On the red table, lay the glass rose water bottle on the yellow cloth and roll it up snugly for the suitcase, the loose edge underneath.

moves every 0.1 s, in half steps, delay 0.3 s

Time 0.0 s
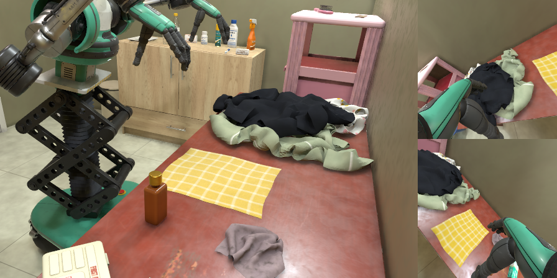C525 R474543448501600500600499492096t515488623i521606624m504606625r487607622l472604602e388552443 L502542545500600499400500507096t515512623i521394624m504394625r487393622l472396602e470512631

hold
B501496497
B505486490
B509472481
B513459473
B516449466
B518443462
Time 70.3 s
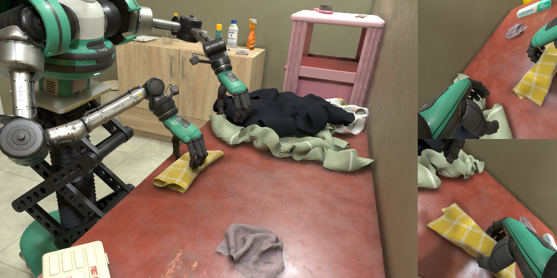C525 R492614458500600500594500466046t516517625i521578626m504577625r487575622l472573609e400587419 L522594504500600500433500574060t515491624i521416625m504415625r487415622l473413609e483542604

hold
Rr500498500
hold
hold
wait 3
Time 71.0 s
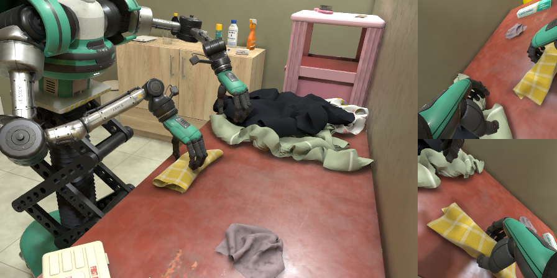C525 R492614458500600500594500465046t516517625i521578626m504577625r487575622l472573609e400587419 L522594504500600500433500574060t515491624i521416625m504415625r487415622l473413609e483542604

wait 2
Rt500516497i500490498
R500498500t500510499i500493499m501498500r500500499l500503500
Rt500498500i500502500m500505501r500507500l500511500
R500494500t499498500i500501500m500502500r500505500l500508500
R499484501t499491500i500506500m500508500r500509500l500509500
R499470501t499488500i500510500m500510500r500510500l500509499
R500462500500492500500i500508500
R500464500500486500500t500495500m500504500
R500476500500488500500e505486485
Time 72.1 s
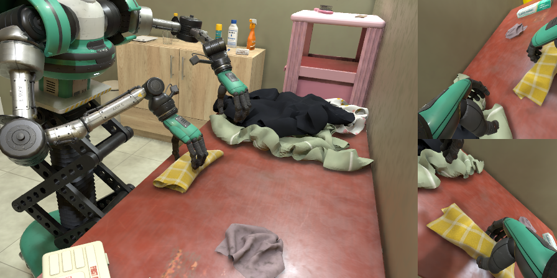C525 R492612458500600500594500465056t515512625i521582626m504582625r487583622l472585610e401587419 L522594504500600500433500574060t515491624i521416625m504415625r487415622l473413609e483542604

Rl500501500
hold
hold
hold
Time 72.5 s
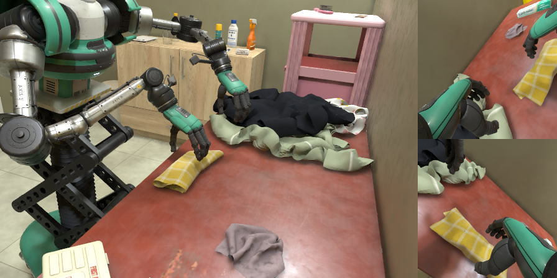C525 R492606458500600500596500472070t515504625i521589626m504589625r487590622l472590609e402584416 L522594504500600500433500574060t515491624i521416625m504415625r487415622l473413609e483542604

R500514500500508500500t500499500i500501500m500501500r500501500l500501500
R500530500500514500500
R499538501500512500500
R500536500
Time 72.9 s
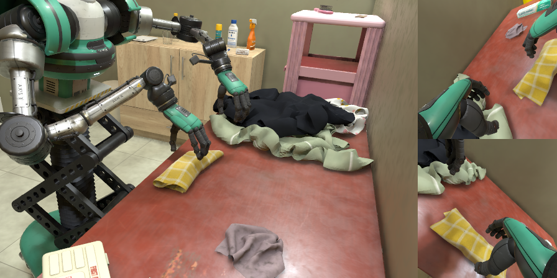C525 R492606458500600500596500472070t515504625i521589626m504589625r487590622l472591609e402585417 L522594504500600500433500574060t515491624i521416625m504415625r487415622l473413609e483542604

R499524499
hold
hold
Rt500501500i500499500m500497500r500498500l500497501
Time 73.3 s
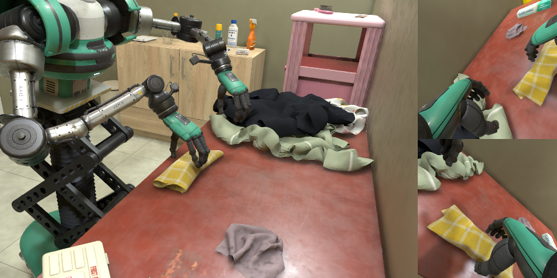C525 R492613458500600500594500465071t515503625i521589626m504590625r487590622l472591609e400587419 L522594504500600500433500574060t515491624i521416625m504415625r487415622l473413609e483542604

Rt500507500i500493500m500492500r500492500l500492501
Rt500510500i500489500m500489500r500488500l500490500
Rt500510500m500495500r500495500
Rt500503500i500496500m500496500r500495500l500500498
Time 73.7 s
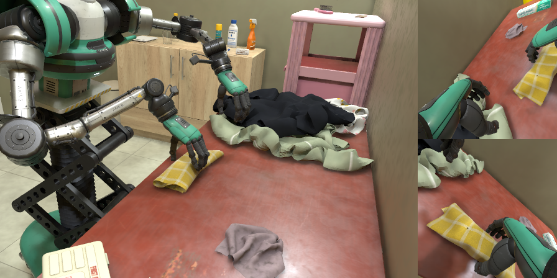C525 R492614458500600500594500465067t515505625i521587626m504586625r487588622l473587610e400587418 L522594504500600500433500574060t515491624i521416625m504415625r487415622l473413609e483542604

Rt500503500i500498500m500498500l500501499
Rt501500500r500495500l500497500
Rt501507499i500494499m500498499r500494500l500494500
Rt501513498i500491499m500496499r500494500l500494500
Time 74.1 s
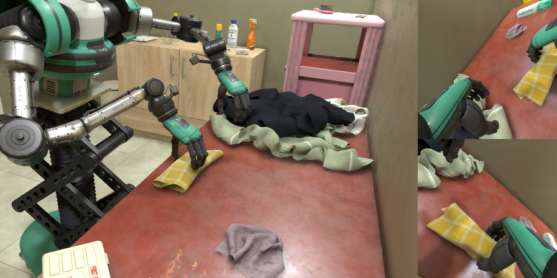C525 R492614458500600500594500465051t515513625i521580626m504579626r487579622l473581609e400587418 L522594504500600500433500574060t515491624i521416625m504415625r487415622l473413609e483542604

Rt501513498i500491499m500495499l500496500
Ri500491499r501496500l500497500
Rt500514498i500490499m500496500
Rl500498500
